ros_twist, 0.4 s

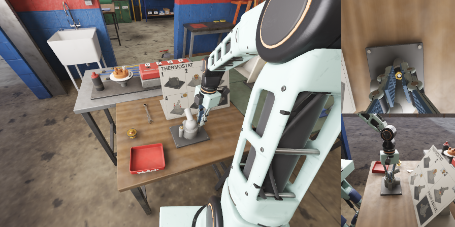R 452 -26 958, 0 0 -100, -90 -43 0, 12. Base. Camera 1 133 1460, 71 -1 -71, -2 -100 0

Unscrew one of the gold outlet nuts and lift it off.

twist: {linear: {x: 0.009, y: 0.009, z: 0.000}, angular: {x: -0.01, y: 0.01, z: 1.96}}
gripper: {position: 0.022}
cmd_vel: {linear: {x: 0.000, y: 0.000}, angular: {z: 0.000}}
